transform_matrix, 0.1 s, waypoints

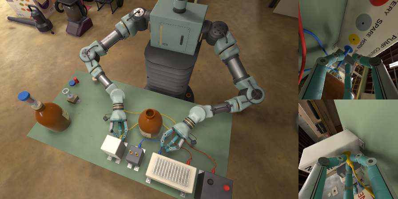R 672 -106 51, 86 40 -32, -51 64 -57, 9, tips 0 -12 144, 10 7 145, -9 8 146. L 638 135 70, 85 -45 -27, 53 70 48, 24, tips 0 20 147, 17 -10 147, -17 -10 146. Base. Camera 828 139 850, -47 -20 -86, -34 94 -3
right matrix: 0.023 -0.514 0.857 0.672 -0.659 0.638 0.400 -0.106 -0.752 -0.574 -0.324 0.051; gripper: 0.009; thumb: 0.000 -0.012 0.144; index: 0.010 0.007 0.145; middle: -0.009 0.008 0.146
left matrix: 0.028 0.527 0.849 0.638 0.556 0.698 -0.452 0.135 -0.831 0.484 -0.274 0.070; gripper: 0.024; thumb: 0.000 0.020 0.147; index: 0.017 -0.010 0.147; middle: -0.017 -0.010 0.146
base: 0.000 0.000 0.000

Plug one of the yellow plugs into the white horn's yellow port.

right matrix: 0.016 -0.502 0.865 0.678 -0.660 0.644 0.386 -0.108 -0.751 -0.577 -0.321 0.053; gripper: 0.001; thumb: 0.000 0.003 0.136; index: -0.009 -0.004 0.133; middle: 0.010 -0.005 0.133
left matrix: 0.020 0.521 0.853 0.639 0.555 0.704 -0.443 0.135 -0.831 0.483 -0.275 0.070; gripper: 0.025; thumb: 0.000 0.021 0.147; middle: -0.018 -0.011 0.147
